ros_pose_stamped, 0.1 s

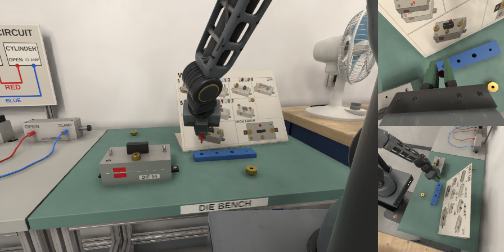R 439 187 103, 64 -6 -77, -10 -99 0, 14. Base. Camera -90 234 276, 95 -2 -30, -2 -100 -1
pose: {position: {x: 0.4394, y: 0.1866, z: 0.1029}, orientation: {x: 0.938, y: -0.047, z: 0.342, w: 0.017}}
gripper: {position: 0.0144}
base: {forward: 0.0000, left: 0.0000, turn_left: 0.000}

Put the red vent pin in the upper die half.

pose: {position: {x: 0.4302, y: 0.2399, z: 0.1120}, orientation: {x: 0.939, y: -0.016, z: 0.342, w: 0.005}}
gripper: {position: 0.0000}
base: {forward: 0.0001, left: 0.0000, turn_left: 0.000}
